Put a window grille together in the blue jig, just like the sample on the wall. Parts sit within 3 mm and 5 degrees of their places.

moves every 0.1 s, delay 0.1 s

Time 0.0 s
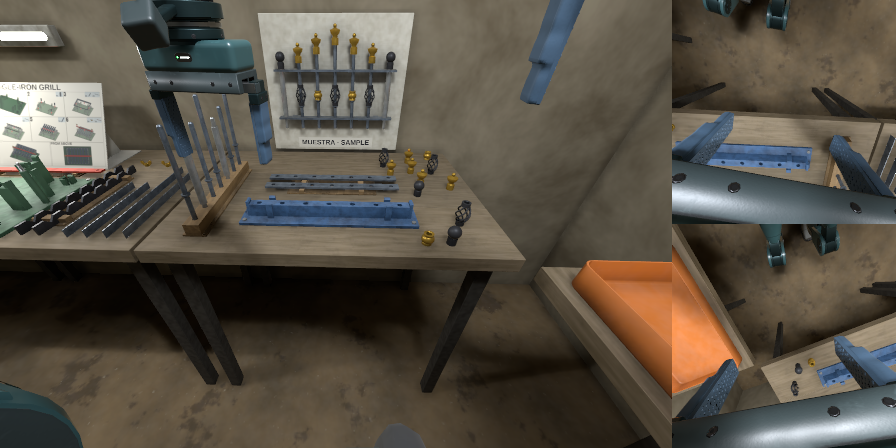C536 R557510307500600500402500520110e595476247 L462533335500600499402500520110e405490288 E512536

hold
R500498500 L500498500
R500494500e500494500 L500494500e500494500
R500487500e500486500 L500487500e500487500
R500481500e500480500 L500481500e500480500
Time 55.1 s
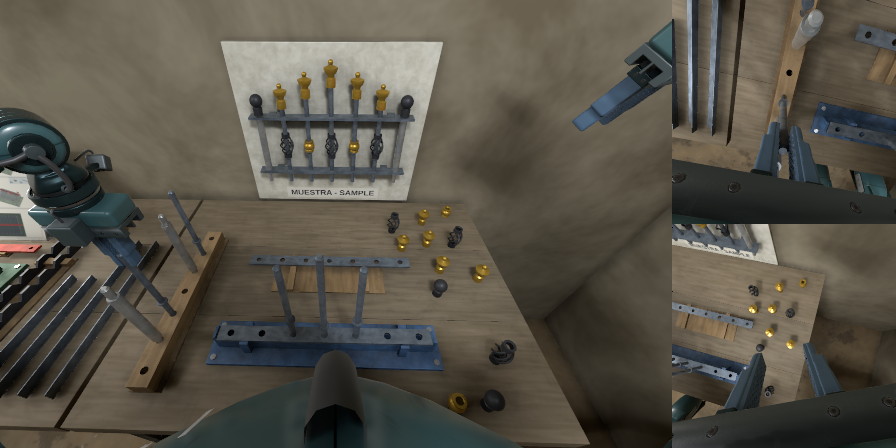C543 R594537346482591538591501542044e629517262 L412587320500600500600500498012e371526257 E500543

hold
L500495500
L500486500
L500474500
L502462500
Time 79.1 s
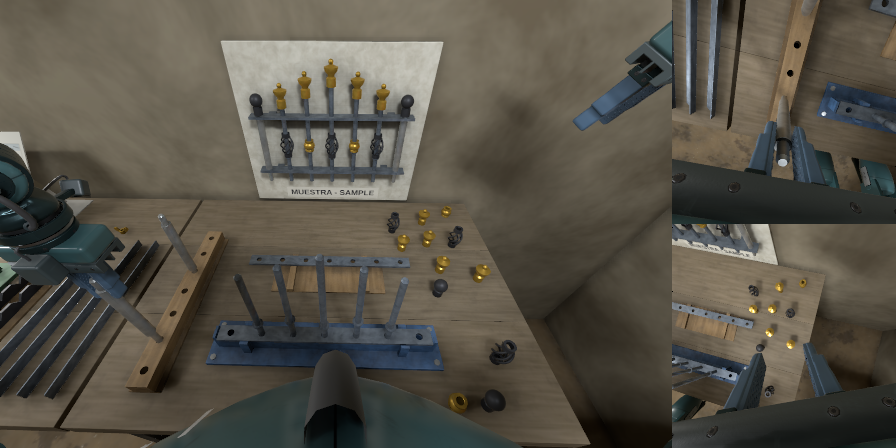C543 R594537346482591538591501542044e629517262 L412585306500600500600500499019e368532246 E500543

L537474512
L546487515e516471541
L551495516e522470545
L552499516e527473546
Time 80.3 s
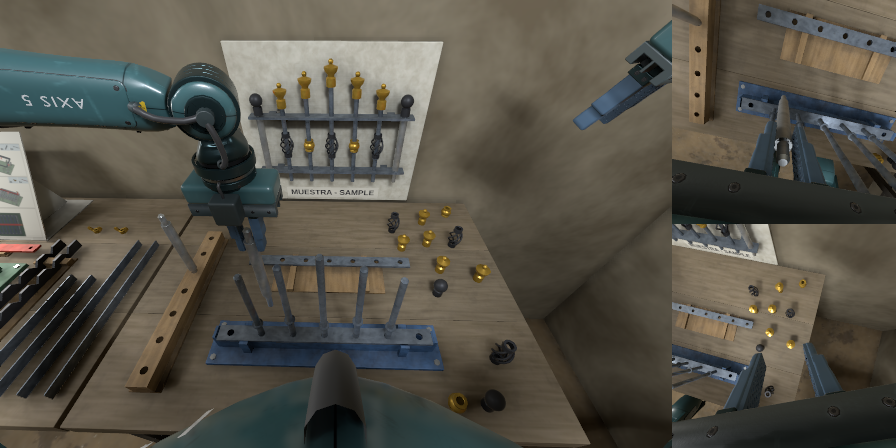C543 R594537346482591538591500542044e628517262 L473577319499600500600501499019e407507295 E500543

L554500499500500499500e548496521
L554500499e548497518
L554500499e550499515
L554500499e551501512
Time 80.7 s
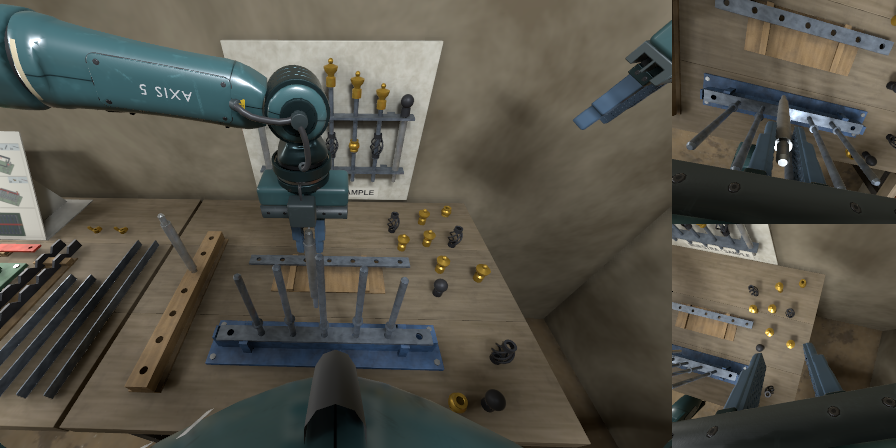C543 R594537346482591538591500542044e629517262 L496577319500600500600500499019e427507303 E500543

L554500499e551503508
L553500499e551504505
L550500499e548506502
L544500499e543506499
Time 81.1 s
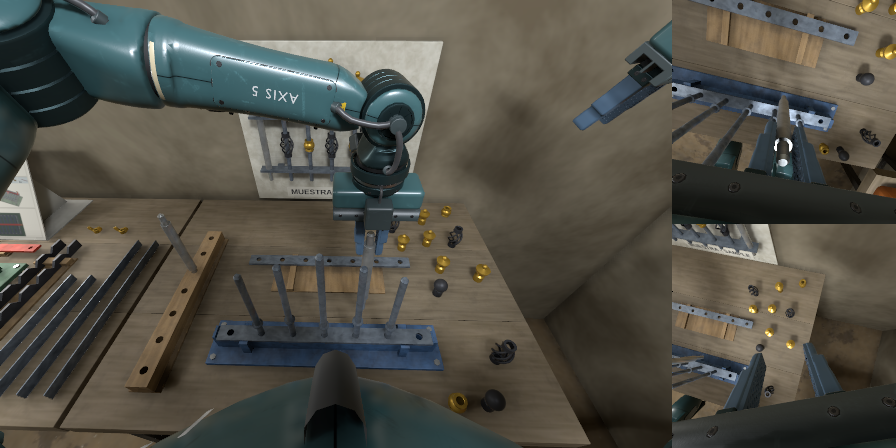C543 R594537346482591538591500542044e628517262 L518578319499600500600501499019e449509306 E500543

L535499499e535505497
L525499500e524504497
L515498500e515503498
L506499500e506501499
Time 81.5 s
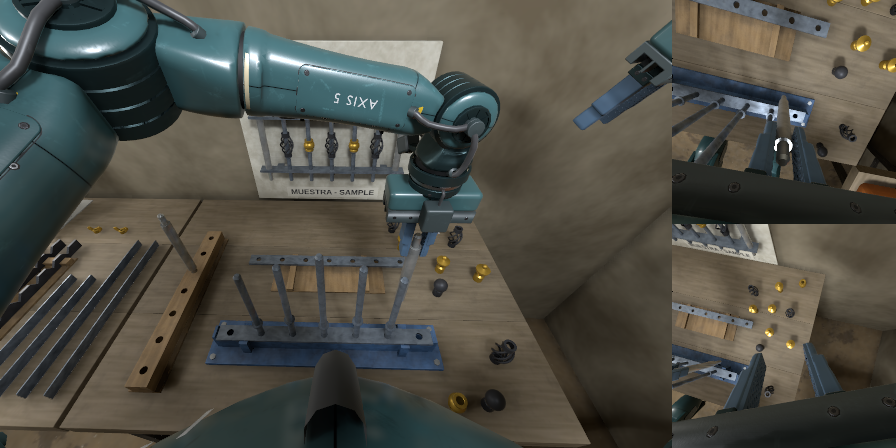C543 R594537346482591538591501542044e628517262 L532578319500600501600500499019e460511305 E500543

Le502500500
hold
hold
L504498494499500500500
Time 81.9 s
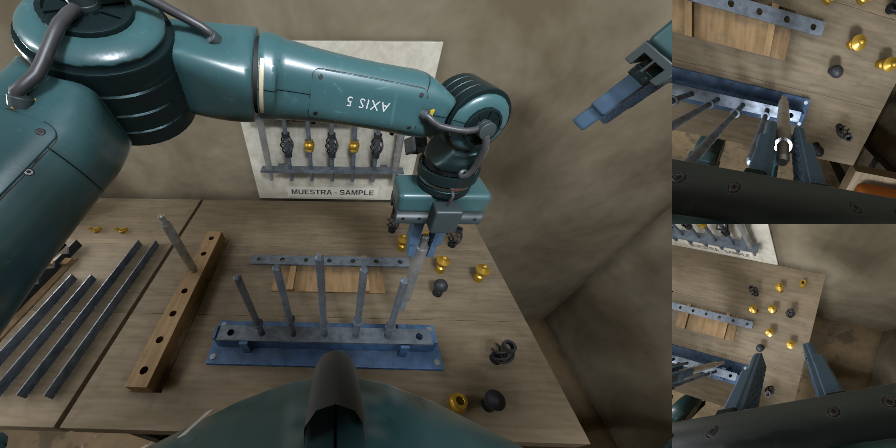C543 R594537346482591538591501542044e628517262 L533578319500600501600500499019e461511305 E500543

L509498487
L515497480499500500500
L517498478
L513503482499500500500
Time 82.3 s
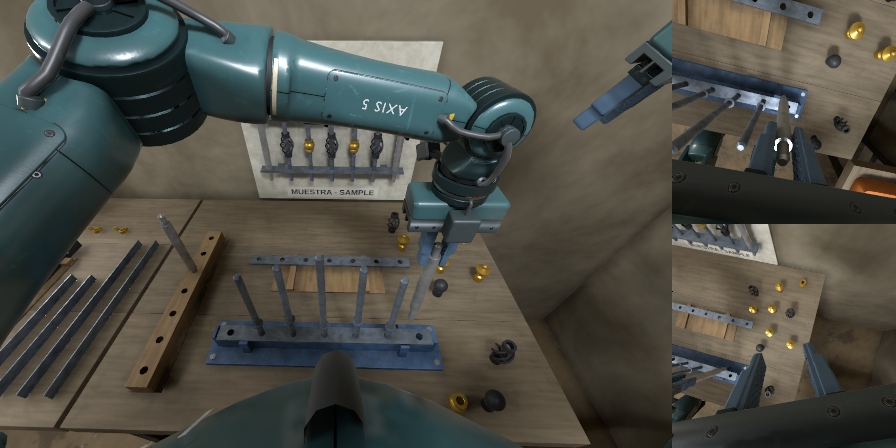C543 R594537346482591538591501542044e628517262 L539578312500600500600500499019e466510304 E500543

L507507488
L502507494
L501504497
hold
